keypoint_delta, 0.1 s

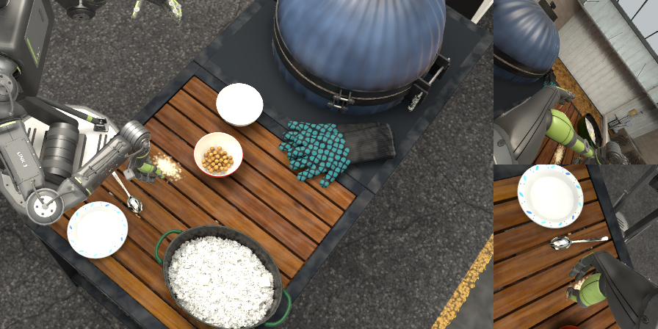R -134 1707 711, 64 76 -11, -75 65 9, 19, tips 15 30 124, 24 64 126, 6 65 125, -10 40 66, -21 39 60. L -141 1431 1083, 8 3 -100, -100 -5 -8, 96, tips 15 12 123, 21 -106 124, 4 -106 125, -13 -107 122, -28 -104 102. Camera 2546, 7 91 41, 100 -8 0

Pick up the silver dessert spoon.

R479500495490515525478514509t500499500i500500500m500500500r500500500l500500500 L500500500500500500500500500
